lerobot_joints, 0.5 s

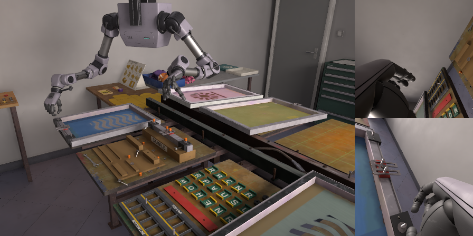R joints -8 27 99 33 -55 -9, 439 -397 65, -2 1 -100, 98 21 -2, 13, tips 16 27 109, 23 65 109, 5 44 74, -11 40 66, -27 38 59. L joints -24 35 132 -11 -51 4, 427 413 282, 42 53 -74, -90 36 -26, 96, tips 15 12 123, 26 -105 124, 5 -106 125, -16 -106 122, -40 -102 103. Torso joints 707. Base. Camera 1549 969 668, -84 -41 -36, -44 90 0
{"right_j1.pos": -7.6, "right_j2.pos": 27.4, "right_j3.pos": 99.2, "right_j4.pos": 33.4, "right_j5.pos": -55.1, "right_j6.pos": -9.3, "right_grip.pos": 13, "right_thumb_x.pos": 15.5, "right_thumb_y.pos": 26.8, "right_thumb_z.pos": 108.5, "right_index_x.pos": 22.6, "right_index_y.pos": 65.5, "right_index_z.pos": 109.4, "right_middle_x.pos": 5.0, "right_middle_y.pos": 43.8, "right_middle_z.pos": 73.9, "right_ring_x.pos": -11.3, "right_ring_y.pos": 40.1, "right_ring_z.pos": 66.0, "right_little_x.pos": -27.0, "right_little_y.pos": 37.6, "right_little_z.pos": 59.2, "left_j1.pos": -23.9, "left_j2.pos": 35.0, "left_j3.pos": 132.2, "left_j4.pos": -10.5, "left_j5.pos": -51.4, "left_j6.pos": 3.8, "left_grip.pos": 100, "left_thumb_x.pos": 15.0, "left_thumb_y.pos": 12.0, "left_thumb_z.pos": 123.1, "left_index_x.pos": 25.9, "left_index_y.pos": -105.4, "left_index_z.pos": 124.4, "left_middle_x.pos": 5.0, "left_middle_y.pos": -106.2, "left_middle_z.pos": 125.3, "left_ring_x.pos": -16.1, "left_ring_y.pos": -106.3, "left_ring_z.pos": 121.7, "left_little_x.pos": -39.7, "left_little_y.pos": -102.0, "left_little_z.pos": 103.2, "t1.pos": 706.8, "forward.pos": 0.0, "left.pos": 0.0, "turn_left.pos": 0.0}

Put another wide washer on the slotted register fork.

{"right_j1.pos": -7.6, "right_j2.pos": 27.5, "right_j3.pos": 99.9, "right_j4.pos": 33.4, "right_j5.pos": -55.7, "right_j6.pos": -8.9, "right_grip.pos": 13, "right_thumb_x.pos": 15.3, "right_thumb_y.pos": 26.7, "right_thumb_z.pos": 108.5, "right_index_x.pos": 22.9, "right_index_y.pos": 66.1, "right_index_z.pos": 109.6, "right_middle_x.pos": 5.0, "right_middle_y.pos": 43.8, "right_middle_z.pos": 74.0, "right_ring_x.pos": -11.5, "right_ring_y.pos": 40.1, "right_ring_z.pos": 65.6, "right_little_x.pos": -27.4, "right_little_y.pos": 37.6, "right_little_z.pos": 58.8, "left_j1.pos": -24.0, "left_j2.pos": 35.7, "left_j3.pos": 132.1, "left_j4.pos": -10.6, "left_j5.pos": -51.3, "left_j6.pos": 4.4, "left_grip.pos": 100, "left_thumb_x.pos": 15.0, "left_thumb_y.pos": 12.0, "left_thumb_z.pos": 123.1, "left_index_x.pos": 25.9, "left_index_y.pos": -105.4, "left_index_z.pos": 124.4, "left_middle_x.pos": 5.0, "left_middle_y.pos": -106.2, "left_middle_z.pos": 125.3, "left_ring_x.pos": -16.1, "left_ring_y.pos": -106.3, "left_ring_z.pos": 121.7, "left_little_x.pos": -39.7, "left_little_y.pos": -102.0, "left_little_z.pos": 103.2, "t1.pos": 706.8, "forward.pos": 0.4, "left.pos": 3.2, "turn_left.pos": 0.1}
